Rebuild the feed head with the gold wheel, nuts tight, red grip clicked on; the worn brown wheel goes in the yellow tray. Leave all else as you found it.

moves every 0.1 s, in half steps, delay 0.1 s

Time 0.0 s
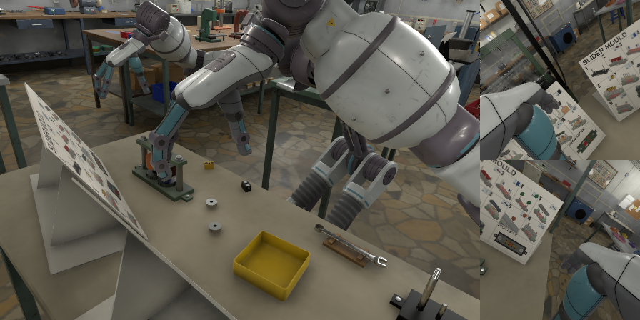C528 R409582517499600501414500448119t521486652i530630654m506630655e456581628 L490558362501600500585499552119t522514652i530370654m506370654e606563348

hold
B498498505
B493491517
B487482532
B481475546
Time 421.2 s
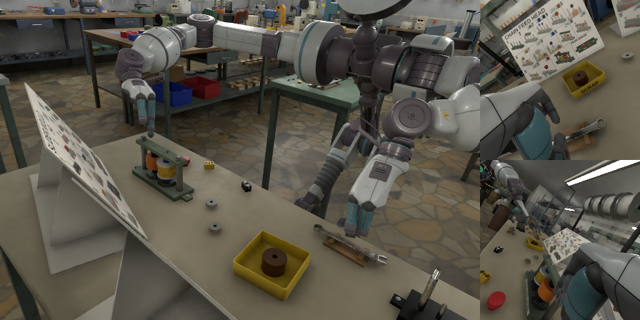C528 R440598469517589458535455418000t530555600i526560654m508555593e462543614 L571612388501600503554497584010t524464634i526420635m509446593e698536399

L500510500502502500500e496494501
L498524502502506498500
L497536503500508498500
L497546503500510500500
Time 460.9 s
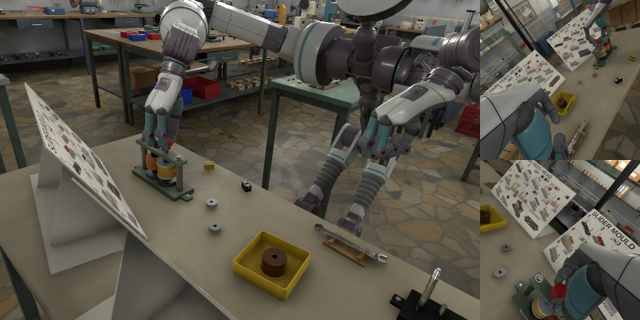C528 R458593444499600500464500407024t521534653i531580654m506577654e461520583 L581575401500600500592500538010t524463633i526420635m509446593e718540408

R500506500
hold
hold
R500504500t504527491e498508500
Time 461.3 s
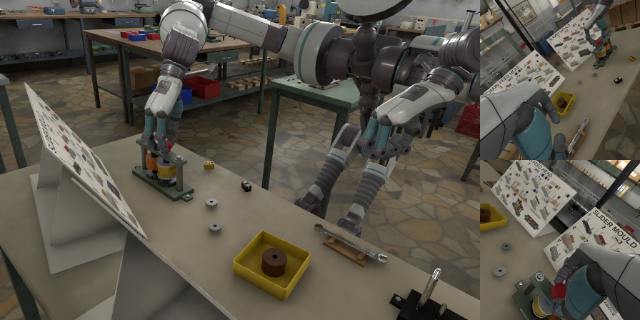C528 R458594444499600500464500407024t521534653i531580654m506577654e461520583 L581575401500600500592500538010t524463633i526420635m509446593e718540408

R500510500
R500516500
R500514500
R500518500
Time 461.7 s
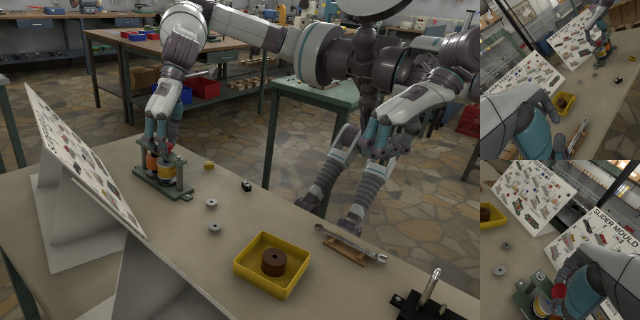C528 R458595444498600500464499407024t522534653i531580654m506577654e461521583 L581575401500600500592500538010t524463633i526420635m509446593e718540408

R500524500
R500528500
R500532500t502528491
R500532500
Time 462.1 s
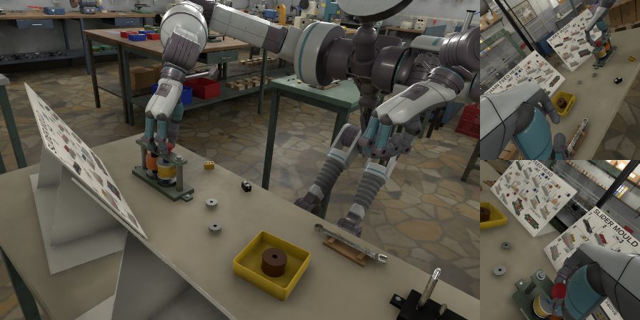C528 R458596444498600499464499407023t522534652i531580654m506576654e461522583 L581574401500600500592500538010t524463633i526420635m509446593e718540408

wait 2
R500526500
R500520500
R500512500
R500504500
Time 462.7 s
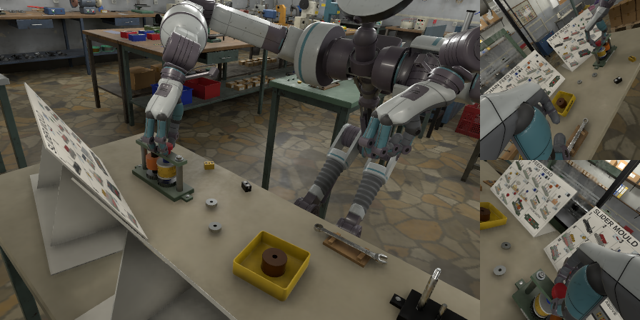C528 R458595444498600499464499407023t521534652i531580654m506576654e461522583 L581575401500600500592500538010t524463633i526420635m509446593e718541408

R500498500
R500494500
hold
R502494500
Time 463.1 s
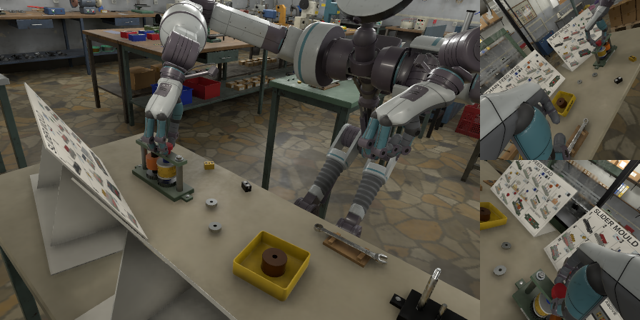C528 R458595444499600500464500407024t522534653i531580654m506577654e461521583 L581575401500600500592500538010t524463633i526420635m509446593e718541408

hold
hold
R500498500
R500502500
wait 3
